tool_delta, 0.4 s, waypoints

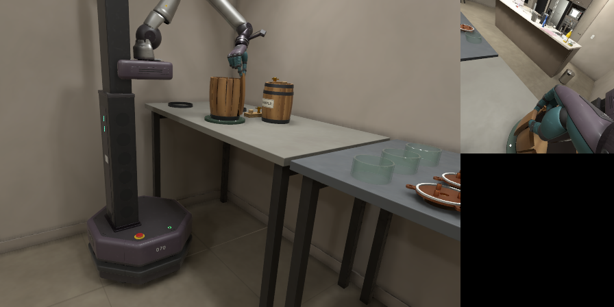R 57 44 1397, 18 98 -13, -48 -2 -88, 9, tips 15 30 124, 15 62 125, 7 46 62, -10 43 56, -22 41 51. Base. Camera 1073, 2 29 96, 100 -6 0

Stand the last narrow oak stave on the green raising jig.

R488500497499499500491t501510497i501491497r500500500l500500501 B500500500
